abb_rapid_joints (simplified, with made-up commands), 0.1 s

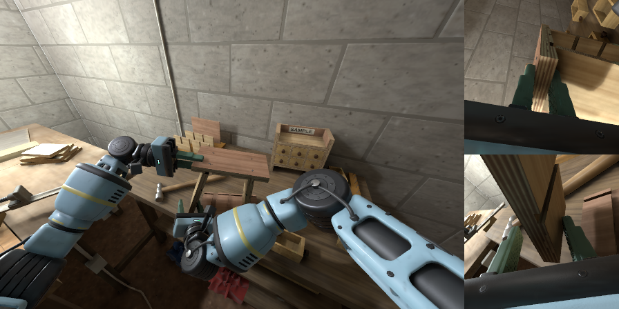R joints 110 -4 -123 92 -4 -79 -35, 563 117 876, 94 30 -18, 21 -89 -40, 52. L joints 80 25 -33 78 121 -77 27, 564 62 1058, -15 -98 -13, 2 12 -99, 18. Torso joints 407. Base. Head -4 35. Camera 201 -7 1330, 82 -6 -57, -7 -100 0
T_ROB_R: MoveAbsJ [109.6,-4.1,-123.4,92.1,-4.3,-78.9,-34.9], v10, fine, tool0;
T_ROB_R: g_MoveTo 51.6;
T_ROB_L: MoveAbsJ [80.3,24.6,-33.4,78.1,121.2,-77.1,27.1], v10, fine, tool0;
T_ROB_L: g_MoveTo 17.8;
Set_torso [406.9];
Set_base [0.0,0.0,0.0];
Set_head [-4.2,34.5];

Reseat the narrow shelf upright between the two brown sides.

T_ROB_R: MoveAbsJ [110.3,-3.6,-123.8,93.0,-3.5,-78.5,-36.5], v40, fine, tool0;
T_ROB_R: g_MoveTo 50.4;
T_ROB_L: MoveAbsJ [79.9,24.2,-33.3,78.1,121.4,-76.9,26.9], v30, fine, tool0;
T_ROB_L: g_MoveTo 0.0;
Set_base [-0.1,0.2,0.0];
Set_head [-4.1,34.5];
